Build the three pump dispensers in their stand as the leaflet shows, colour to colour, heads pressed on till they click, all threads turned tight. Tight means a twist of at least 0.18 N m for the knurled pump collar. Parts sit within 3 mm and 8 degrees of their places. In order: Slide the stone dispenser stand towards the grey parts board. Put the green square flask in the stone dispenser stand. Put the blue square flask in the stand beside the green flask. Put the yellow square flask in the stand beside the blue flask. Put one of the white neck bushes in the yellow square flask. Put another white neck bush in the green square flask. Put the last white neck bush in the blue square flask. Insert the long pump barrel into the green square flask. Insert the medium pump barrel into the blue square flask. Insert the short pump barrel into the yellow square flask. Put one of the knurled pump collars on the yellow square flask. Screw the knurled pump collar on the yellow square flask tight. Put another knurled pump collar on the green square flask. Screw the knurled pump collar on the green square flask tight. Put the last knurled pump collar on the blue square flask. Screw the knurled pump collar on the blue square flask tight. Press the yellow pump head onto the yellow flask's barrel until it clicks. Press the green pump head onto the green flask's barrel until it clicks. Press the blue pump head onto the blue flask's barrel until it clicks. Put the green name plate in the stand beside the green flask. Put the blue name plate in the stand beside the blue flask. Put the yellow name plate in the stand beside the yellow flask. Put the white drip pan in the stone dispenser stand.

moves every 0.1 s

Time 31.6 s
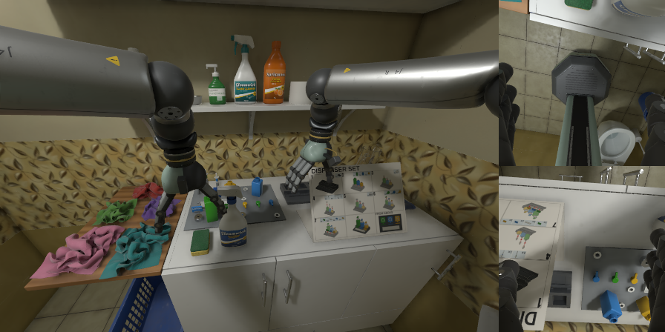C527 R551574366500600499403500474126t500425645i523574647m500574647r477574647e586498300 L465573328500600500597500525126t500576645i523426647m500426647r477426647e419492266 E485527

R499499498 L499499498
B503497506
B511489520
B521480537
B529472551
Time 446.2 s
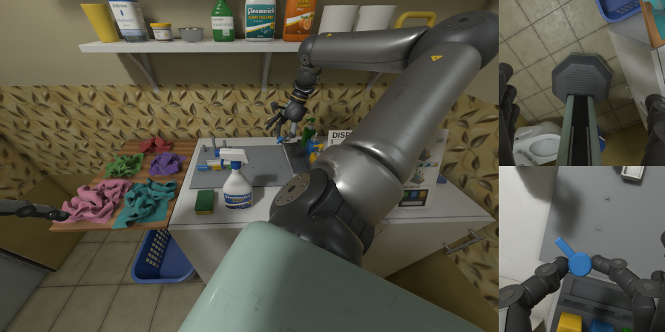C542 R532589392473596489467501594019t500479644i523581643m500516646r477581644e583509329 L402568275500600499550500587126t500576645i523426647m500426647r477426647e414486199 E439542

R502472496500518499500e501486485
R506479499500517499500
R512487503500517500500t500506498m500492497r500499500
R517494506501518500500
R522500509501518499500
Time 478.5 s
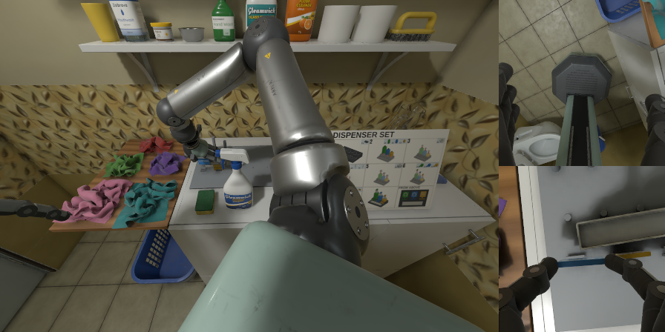C542 R451616391503589546600498497046t500467645i523596635m500530646r477595636e510510356 L403568275500600499550500587126t500576645i523426647m500426647r477426647e414486199 E439542

R533465506504517499500
R538472507504518498500i500499501r500500499
R543482509504519497500i500497502e508486492
R546491510504519497500e503483489
R550495510504519497500i500499500e504487491
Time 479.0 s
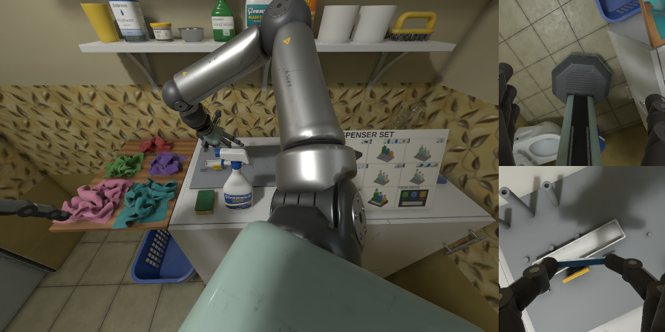C542 R472604396521585548593497464046t500467645i523589639m500530646r477589640e518503353 L403568275500600499550500587126t500576645i523426647m500426647r477426647e414486199 E439542

R552498510504519496500i500499500e506494496
R551499511504518496500i500499501e503494496
R552500511504519496500e504496498
R551499510504519496500e502497498
R551500510503518496500i500500499e501498498
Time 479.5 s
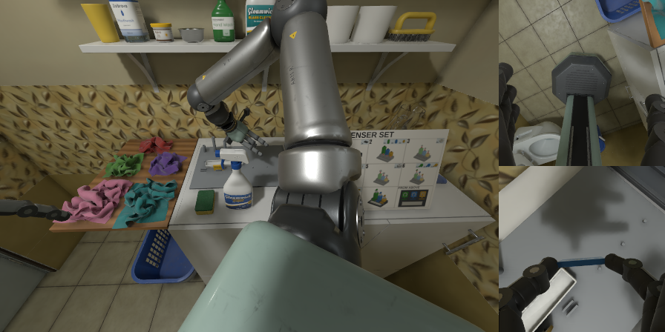C542 R501604402544579542574495433046t500467645i523588640m500530646r477589640e523500351 L403568275500600499550500587126t500576645i523426647m500426647r477426647e414486199 E439542

R551499511503518496500i500502498e504501501
R551499511504518496500i500501499e502502501
R551500511504518496500i500498501e498501500
R551499511504519496500e501505504
R551500511504519496500e505510508
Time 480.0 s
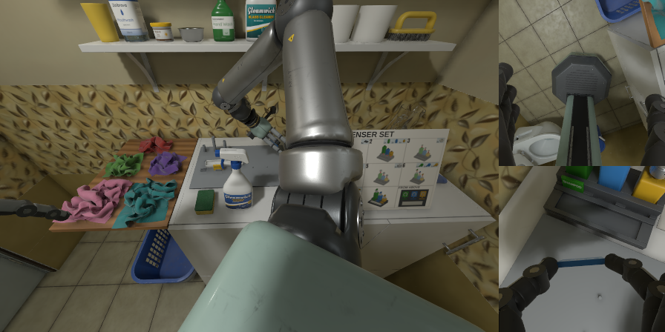C542 R530604409562573529546496411046t500467645i523587640m500530646r477589640e526501351 L403568275500600499550500587126t500576645i523426647m500426647r477426647e414486199 E439542

R549506510503518496500e498513509
R547513510503518496500e489517511
R542521509502518496500e488527517
R537530508502518495500
R531532506501515496500
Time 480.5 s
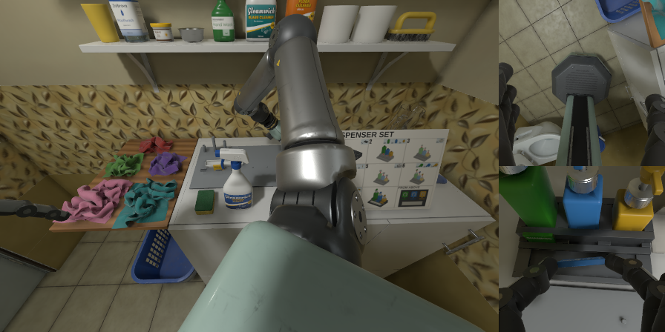C542 R554613415574567508513498401046t500467645i523586641m500530646r477589640e522513359 L402568275500600499550500587126t500576645i523426647m500426647r477426647e414486199 E439542

R523527503501509498500
R513516500501504499500
R506506498
hold
hold
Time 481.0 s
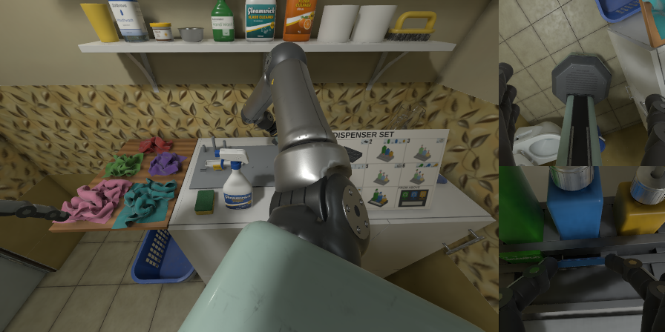C542 R561622415576565502503499400046t500467645i523586641m500530646r477589640e522522363 L402568275500600499550500587126t500576645i523426647m500426647r477426647e414486199 E439542

hold
hold
R500499499
R500499500
hold
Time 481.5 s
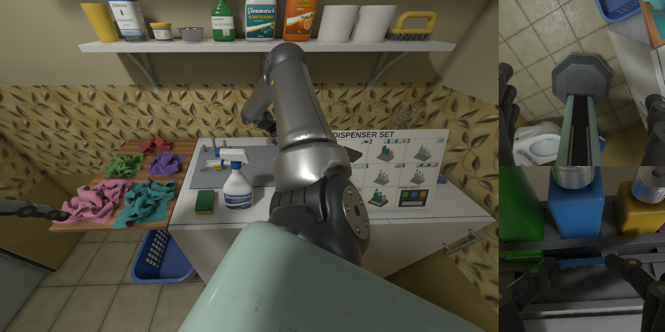C542 R560622416576565502504499400046t500467645i523586641m500530646r477589640e522523363 L402568275500600499550501587126t500576645i523426647m500426647r477426647e414486199 E439542

R500499499
hold
hold
hold
R503499498502500500500
R505500497504499499500
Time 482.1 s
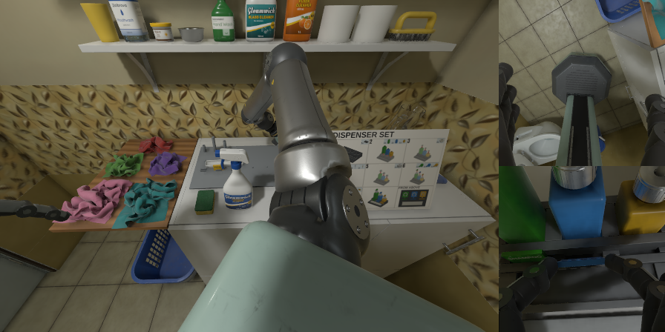C542 R561622416576565503504501400046t500467645i523586641m500530646r477589640e522523363 L402568275500600499550500587126t500576645i523426647m500426647r477426647e414486199 E439542

R505501496504499499500
R505501497504499499500
R505501497504499499500
R505501497504500500500
R503501498502500500500
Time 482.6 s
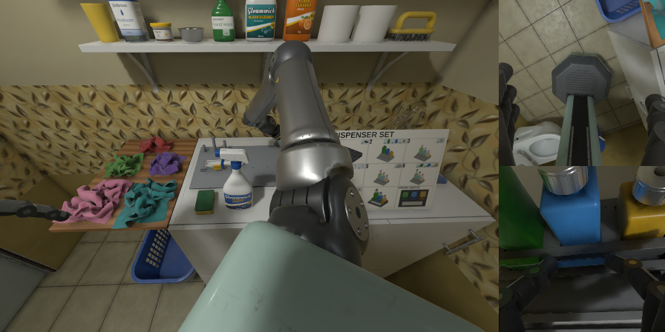C542 R564623415577564509505507400046t500467645i523586641m500530646r477589640e525522363 L402568275500600499550500587126t500576645i523426647m500426647r477426647e414486199 E439542

R501501499
hold
R500500498
R500500498
R500500498
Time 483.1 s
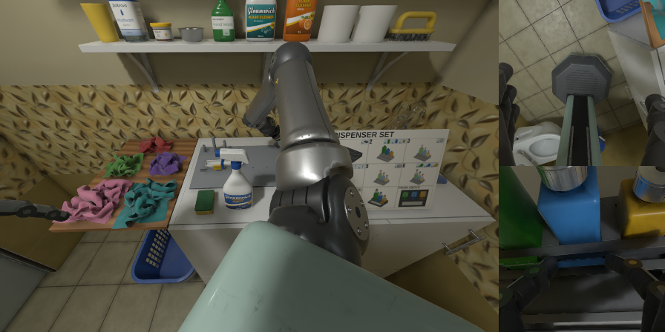C542 R563624415577563509506507400046t500467645i523586641m500530646r477589640e525522363 L402568275500600499550500587126t500576645i523426647m500426647r477426647e414486199 E439542

hold
R501499497
R501499497499500500500
R501500498498501500500
R501500499497501500500
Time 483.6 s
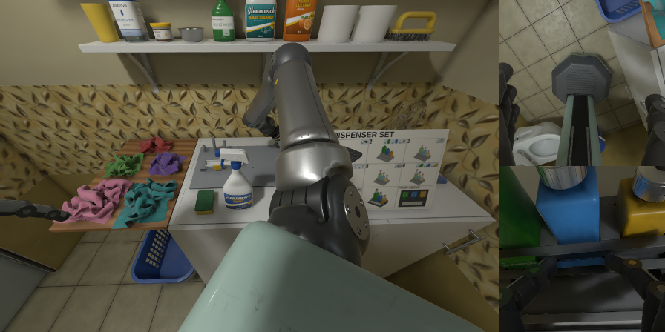C542 R564625415577564507505505400046t500466645i523586641m500530646r477589640e525523363 L402568275500600499550500587126t500576645i523426647m500426647r477426647e414486199 E439542

R501500499497501500500
R501500499497501500500
R501498498501500500500
hold
hold
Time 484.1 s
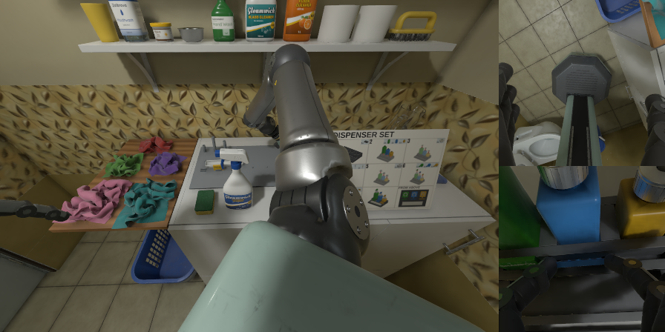C542 R564625415577564506504504400046t500466645i523586641m500530646r477589640e524523363 L402568275500600499550500587126t500576645i523426647m500426647r477426647e414486199 E439542

hold
hold
hold
hold
R500499499499500500500
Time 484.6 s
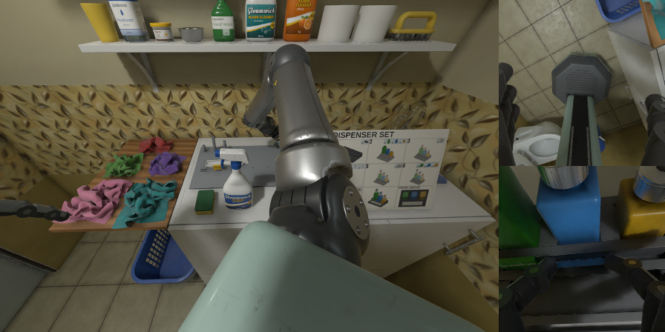C542 R564625415577564506504504400046t500466645i523586641m500530646r477589640e524523363 L402568275500600499550500587126t500576645i523426647m500426647r477426647e414486199 E439542

hold
R500500500498500500500
R500500500497501500500
R501500500496501500500
R501499500
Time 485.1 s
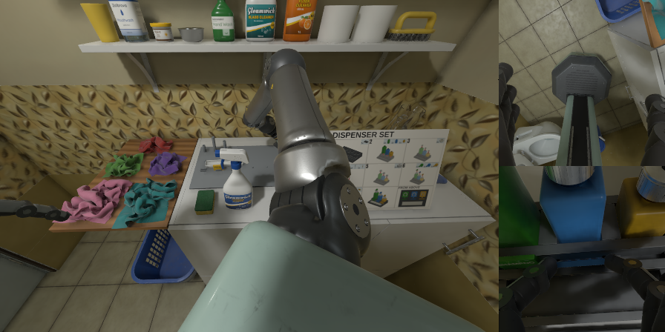C542 R564625415577564502503499400046t500466645i523586641m500530646r477589640e522526364 L402568275500600499550500587126t500576645i523426647m500426647r477426647e414486199 E439542

R501499500
hold
hold
R502498499
hold
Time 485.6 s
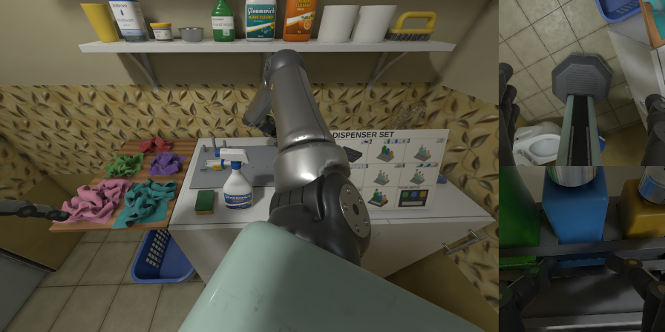C542 R564625416577564502503499400046t500467645i523586641m500530646r477589640e522526364 L402568275500600499550500587126t500576645i523426647m500426647r477426647e414486199 E439542

R503498498
R504497498
R504498499
hold
hold
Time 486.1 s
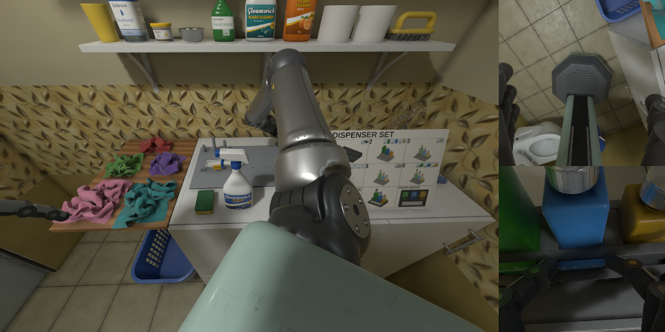C542 R565625416577564502503499400046t500467645i523586641m500530646r477589640e523526364 L402568275500600499550500587126t500576645i523426647m500426647r477426647e414486199 E439542

hold
R500498498t500503500m500497500r500503498
Rt500499500m500499500r500501500
Rm500501500
Rt500499500
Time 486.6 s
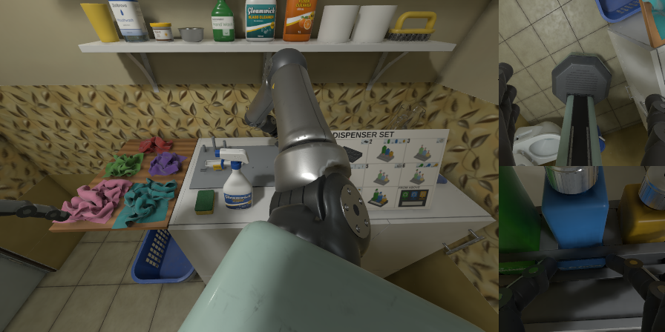C542 R565625416577564502503499400049t500465645i523586641m500532647r477589640e523525364 L402568275500600499550500587126t500576645i523426647m500426647r477426647e414486199 E439542

Rt500499500m500501500r500499500
Rt500498500m500501500r500500501
Rt500497500m500502500
Rt500498500i500502499m500503500r500502499
Ri500509494r500507495
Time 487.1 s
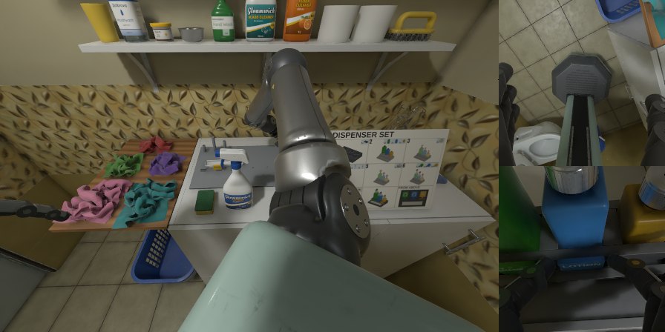C542 R565625416577564502503499400053t500463645i523587640m500534646r477589640e523525364 L402568275500600499550500587126t500576645i523426647m500426647r477426647e414486199 E439542

Ri500511492r500509493
R499494498i500511492r500508493
R496484497499498501500i500508494r500507494
R487481495499494502500i500505496r500508494
R475487491499489504500i500503497r500506495
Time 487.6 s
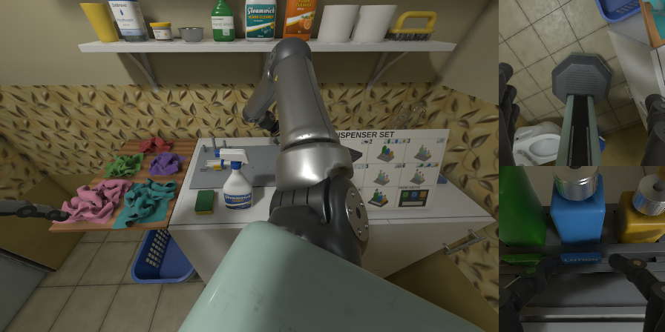C542 R561620415575566506510498401054t500463645i523601631m500535646r477599632e524520362 L402568275500600499550501587126t500576645i523426647m500426647r477426647e414486199 E439542

R467493489499485506500
R464494489498484507500r500503498
R465495488498484506500
R464496489498484506500
R463496489497484507500r500501499
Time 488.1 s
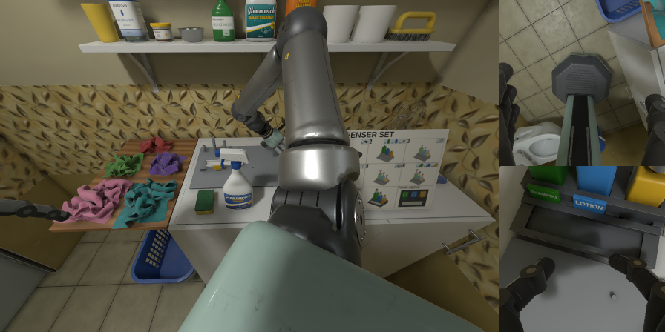C542 R541618410562574525540497408054t500463645i523602629m500535646r477601630e527508356 L402568275500600499550501587126t500576645i523426647m500426647r477426647e414486199 E439542

R463495489497483506500
R464495488497483506500
R464495488496484506500e510494495
R464495489496484505500e513499498
R465495490496483505500
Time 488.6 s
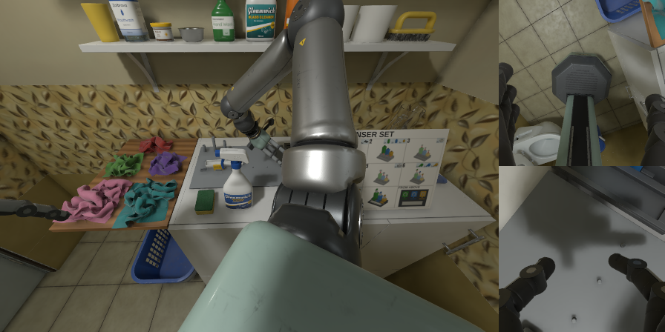C542 R520616405544582536567497426054t500463645i523602629m500535646r477601630e531503352 L402568275500600499550500587126t500576645i523426647m500426647r477426647e414486199 E439542

R465495490495483505500
R464495490495484505500
R463495489495484504500
R464495489495484504500
R465495489495483504500
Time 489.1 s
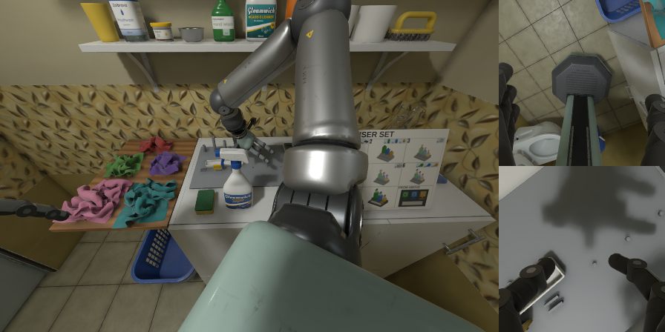C542 R500614400525589539587497451054t500463645i523602629m500535646r477601630e532500350 L402568275500600499550500587126t500576645i523426647m500426647r477426647e414486199 E439542

R465495490494483503500
R464495491494483502500e499507506
R464495491494484502500e499509508
R465496491494484502500
R464495490494484502500
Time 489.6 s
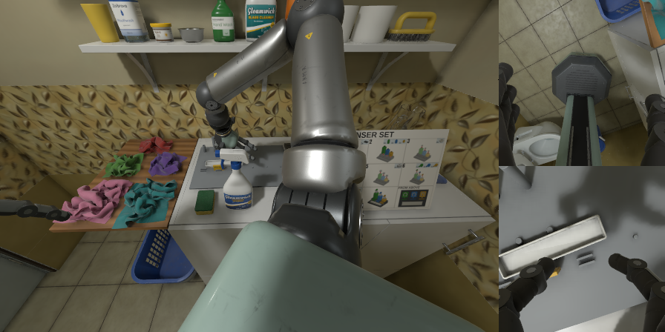C542 R479613395510594533598496481054t500463645i523602629m500535646r477601630e531501352 L403568275500600499550501587126t500576645i523426647m500426647r477426647e414486199 E439542

R464496489493484502500
R465498490493484502500
R473505493495487502500e490512508
R485514496498493501500e494518512
R495516498499497501500
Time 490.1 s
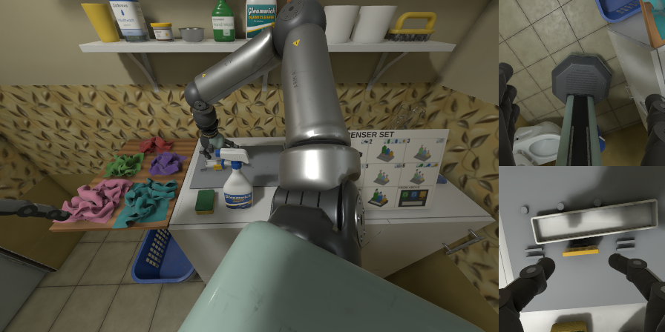C542 R465615392502596526600497502054t500463645i523602629m500535646r477601630e525505355 L403568275500600499550500587126t500576645i523426647m500426647r477426647e414486199 E439542

hold
hold
hold
hold
hold
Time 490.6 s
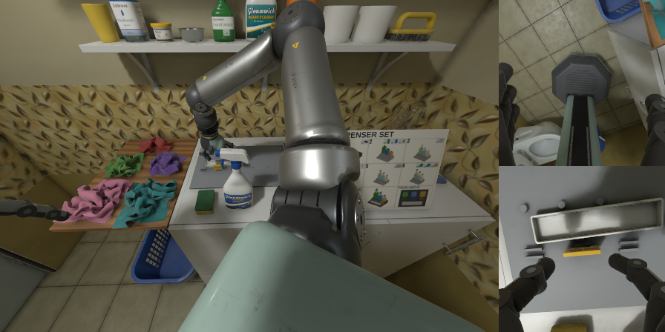C542 R465617392501597526600498503054t500463645i523602629m500535646r477601630e525506355 L403568275500600499550500587126t500576645i523426647m500426647r477426647e414486199 E439542

R501507499
R502514498500499500500
R502516498
R501515498501499500500
R500513499
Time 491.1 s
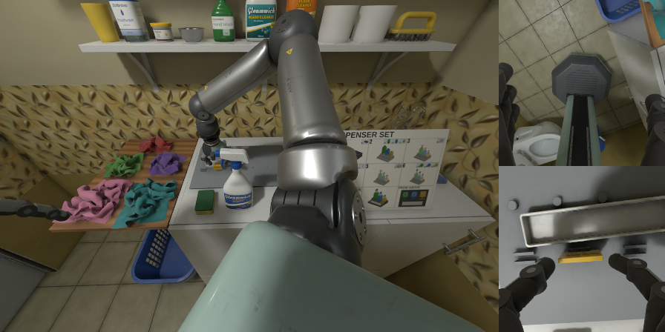C542 R465625391501597526600498505054t500463645i523602629m500535646r477601630e523509357 L403568275500600499550501587126t500576645i523426647m500426647r477426647e414486199 E439542

R500512498
R500506499
hold
hold
R501499498
Rt500502500i500501500m500498500
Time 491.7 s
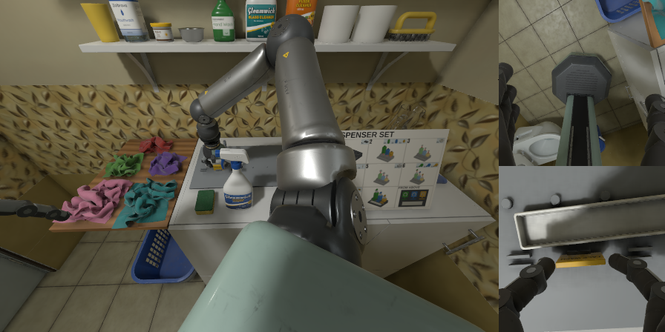C542 R465628391501596526600498505054t500463645i523602629m500535646r477601630e522511358 L403568275500600499550500587126t500576645i523426647m500426647r477426647e414486199 E439542

Rt500505500m500495500
hold
Rt500505500i500499501m500495500
Rt500501500m500499500r500501499
Rt500504499i500498502m500493499r500499500
R500496499i500495504r500497503
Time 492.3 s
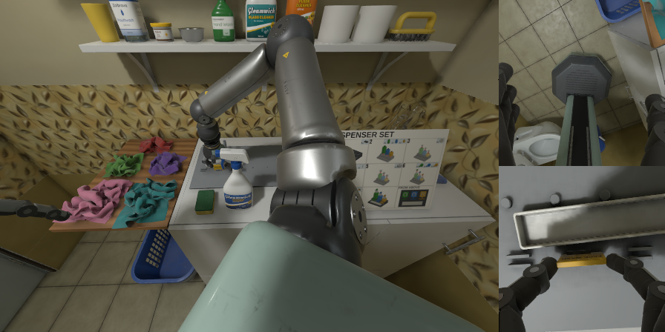C542 R465628391501596526600498505047t500467645i523603629m500532647r477600631e522511358 L403568275500600499550500587126t500576645i523426647m500426647r477426647e414486199 E439542

R501487499t500505499i500494505m500492498r500496503
R504477500501502500500i500494505r500497502
R515476500502507500500i500494505r500497502
R527480500503513499500i500494504m500493499r500494504
R534485500504517499500i500498502r500494504
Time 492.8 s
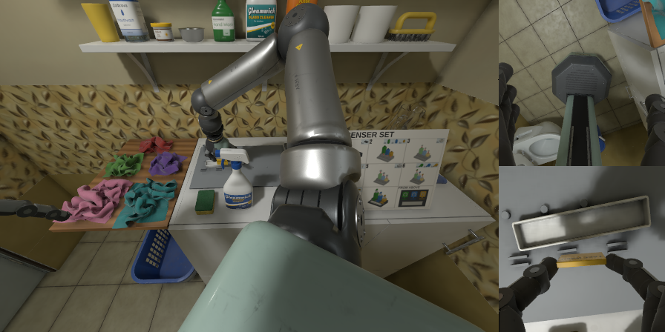C542 R471619392504596529600498494046t500467645i523593637m500531646r477594636e529507355 L403568275500600499550500587126t500576645i523426647m500426647r477426647e414486199 E439542

R537487501505518499500
R538488501505518498500i500498501r500495503
R537488501504519498500i500498501
R537490500504519498500
R538493500504518498500i500497502
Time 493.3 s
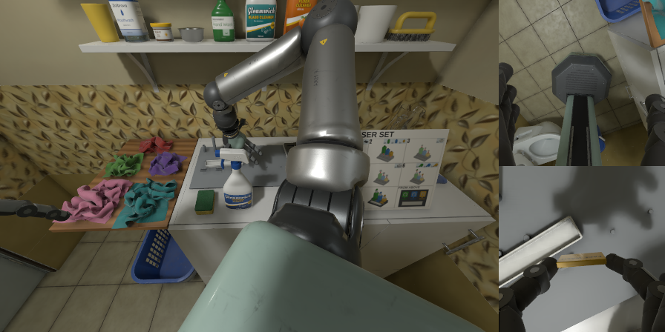C542 R492613393517593533592497460046t500467645i523591638m500531647r477587640e539505353 L403568275500600499550500587126t500576645i523426647m500426647r477426647e414486199 E439542

R539495501504518497500
R538497501504518497500e500490493
R538498501504519497500e497489493
R539498501503519496500
R539499501503518496500e501498498
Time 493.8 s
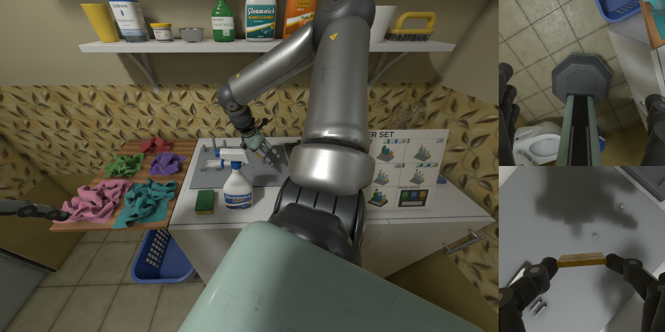C542 R514611394533589531572497430046t500467645i523588640m500531647r477587640e544502350 L402568275500600499550500587126t500576645i523426647m500426647r477426647e414486199 E439542

R539501502503518496500e495493496
R539501502503518496500e495495497
R538502501503518496500e499502502
R538504501503519496500e502507505
R539506502502519496500e500508506
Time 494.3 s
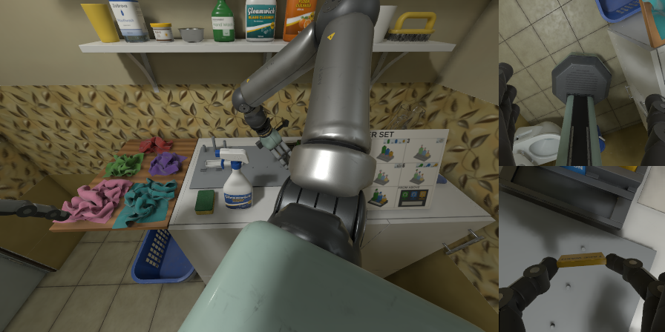C542 R535613396549585521543498410046t500467645i523588640m500531647r477587640e544501349 L402568275500600499550500587126t500576645i523426647m500426647r477426647e414486199 E439542

R538508502502518496500e491505506
R538509501502518495500e488505507
R538509501501518495500e494511509
R536509502501517496500
R530512501501513497500
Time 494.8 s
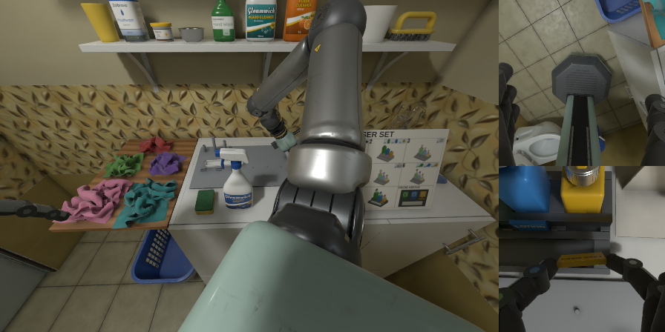C542 R556618397560580504510498401046t500467645i523588640m500531647r477587641e542506353 L402568275500600499550500587126t500576645i523426647m500426647r477426647e414486199 E439542

R521513500501507498500
R511508499
hold
R500499498500500500500
hold
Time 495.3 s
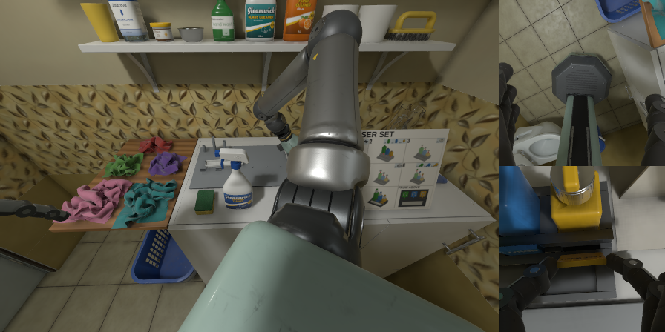C542 R561622397562579501503498400046t500467645i523588640m500531647r477587641e543509355 L402568275500600499550500587126t500576645i523426647m500426647r477426647e414486199 E439542

hold
R502499498502500499500
R504500498504499499500
R506500497505499499500
R506500497505499499500
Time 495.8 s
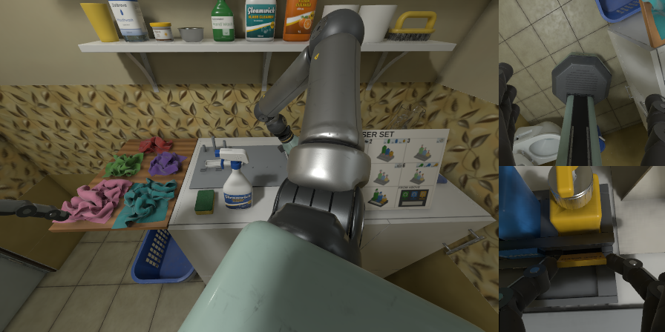C542 R563622397563578505504503400046t500467645i523588640m500531647r477587641e544509354 L402568275500600499550500587126t500576645i523426647m500426647r477426647e414486199 E439542

R505501498505499499500
R504501498
hold
R500500499
R500501499
